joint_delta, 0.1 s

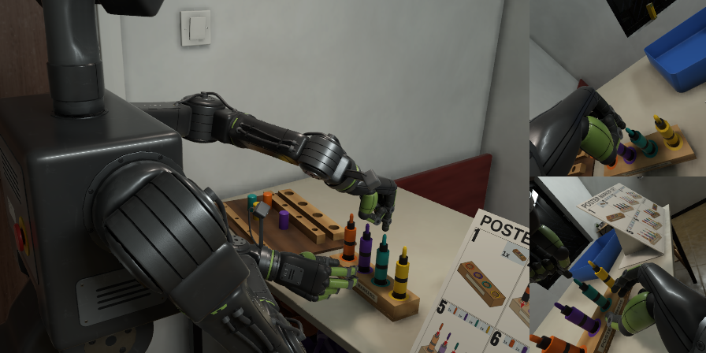R joints 32 -8 -74 76 131 107 -9, 505 35 844, 96 8 -28, 8 -100 0, 33, tips 15 23 124, 24 70 125, 6 71 125, -10 40 66, -22 39 59. L joints 81 21 -90 95 30 -75 87, 590 20 923, 25 -6 -97, -97 -6 -25, 0, tips 21 -44 80, 18 -48 125, 6 -44 75, -10 -40 67, -22 -39 60. Torso joints 391. Base. Camera -148 -699 1405, 50 79 -36, 85 -53 2

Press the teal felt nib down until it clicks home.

R500500500500500500500499t500500500i500501500m500500500r500500499l500500500 L495499498499494502503500t500499500i500500500m500500500r500500500l500500500 B500500500
